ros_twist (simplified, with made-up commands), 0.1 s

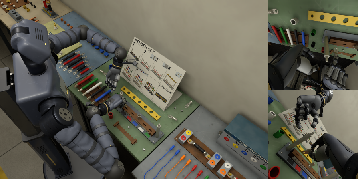R 404 -45 923, 61 0 -79, 68 52 52, 5, tips 15 32 124, 16 59 125, 6 44 67, -10 42 59, -22 40 54. L 372 45 958, -47 -82 -33, 17 -45 88, 19, tips 15 -23 124, 16 -71 125, 6 -43 74, -10 -40 66, -21 -39 60. Base. Camera 204 -744 2027, 21 56 -80, 93 -36 0

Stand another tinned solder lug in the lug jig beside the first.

right_twist: {linear: {x: 0.133, y: -0.020, z: 0.039}, angular: {x: 0.19, y: 1.16, z: -0.21}}
right_gripper: {position: 0.000}
right_thumb: {thumb_x: 0.000, thumb_y: 0.000, thumb_z: 0.000}
right_index: {index_x: 0.000, index_y: 0.000, index_z: 0.000}
right_middle: {middle_x: 0.000, middle_y: -0.010, middle_z: 0.009}
right_ring: {ring_x: 0.000, ring_y: 0.000, ring_z: 0.000}
right_little: {little_x: 0.000, little_y: 0.000, little_z: 0.000}
left_twist: {linear: {x: -0.166, y: -0.143, z: -0.093}, angular: {x: -0.43, y: 0.21, z: 0.60}}
left_gripper: {position: 0.019}
left_thumb: {thumb_x: 0.000, thumb_y: 0.000, thumb_z: 0.000}
left_index: {index_x: 0.000, index_y: 0.000, index_z: 0.000}
left_middle: {middle_x: 0.000, middle_y: 0.000, middle_z: 0.000}
left_ring: {ring_x: 0.000, ring_y: 0.000, ring_z: 0.000}
left_little: {little_x: 0.000, little_y: 0.000, little_z: 0.000}
cmd_vel: {linear: {x: 0.000, y: 0.000}, angular: {z: 0.00}}
